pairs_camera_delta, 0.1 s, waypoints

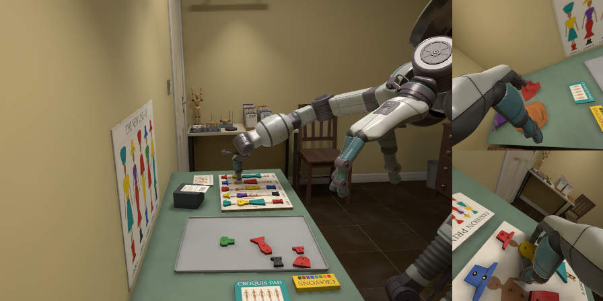R 65 148 1845, 2 96 29, -4 -29 96, 26, tips 24 27 133, 25 90 135, 9 56 78. L 282 59 680, 0 97 25, 93 -9 35, 119, tips 22 14 152, 30 -130 154, 6 -130 154. Base. Camera 645, -2 -96 -26

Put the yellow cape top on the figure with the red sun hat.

R: position x=+0 y=+1 z=+0 rotation rx=+0.1 ry=+0.2 rz=+0.1 grip=-15 thumb thumb_x=+0 thumb_y=+2 thumb_z=+0 index index_x=+0 index_y=-2 index_z=+0 middle middle_x=+0 middle_y=-1 middle_z=+1 | L: position x=+0 y=+0 z=+0 | base forward=+0 left=+0 turn_left=+0.0
